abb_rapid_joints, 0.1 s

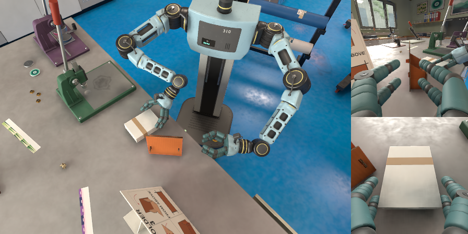R joints 76 43 -98 120 -153 102 23, 506 -210 43, 63 -44 -64, -57 -82 0, 105, tips 19 -60 131, 19 61 131, -19 63 130, -19 -62 131. L joints 92 33 -128 62 -138 -60 -39, 619 73 137, 22 -97 0, -97 -22 -2, 31, tips 19 23 131, 19 -23 131, -19 -23 131, -19 23 131. Torso joints 711. Base. Camera 1109 90 1060, -52 -16 -84, -30 96 1
T_ROB_R: MoveAbsJ [76.1,42.9,-97.5,120.2,-153.4,102.0,23.0], vmax, fine, tool0;
T_ROB_R: g_MoveTo 105.2;
T_ROB_R: Set_thumb [18.6,-60.3,131.2];
T_ROB_R: Set_index [18.6,61.1,131.1];
T_ROB_R: Set_middle [-18.6,62.9,130.5];
T_ROB_R: Set_ring [-18.6,-61.6,130.6];
T_ROB_L: MoveAbsJ [91.6,32.7,-128.2,61.8,-138.2,-60.4,-38.7], vmax, fine, tool0;
T_ROB_L: g_MoveTo 30.5;
T_ROB_L: Set_thumb [18.7,23.4,131.0];
T_ROB_L: Set_index [18.6,-23.4,131.1];
T_ROB_L: Set_middle [-18.6,-23.2,131.1];
T_ROB_L: Set_ring [-18.6,23.4,130.8];
Set_torso [710.9];
Set_base [0.0,0.0,0.0];

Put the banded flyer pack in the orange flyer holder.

T_ROB_R: MoveAbsJ [77.4,42.4,-100.3,119.5,-152.8,100.5,24.8], vmax, fine, tool0;
T_ROB_R: g_MoveTo 96.9;
T_ROB_R: Set_thumb [18.5,-55.3,131.2];
T_ROB_R: Set_index [18.6,56.1,131.1];
T_ROB_R: Set_middle [-18.6,61.9,131.5];
T_ROB_R: Set_ring [-18.6,-60.6,131.6];
T_ROB_L: MoveAbsJ [91.5,32.6,-128.2,61.6,-138.2,-60.5,-38.7], vmax, fine, tool0;
T_ROB_L: g_MoveTo 30.6;
T_ROB_L: Set_thumb [18.7,23.6,130.8];
T_ROB_L: Set_index [18.6,-23.4,131.0];
T_ROB_L: Set_middle [-18.6,-23.3,131.0];
T_ROB_L: Set_ring [-18.6,23.4,130.7];
Set_base [0.0,0.2,0.0];
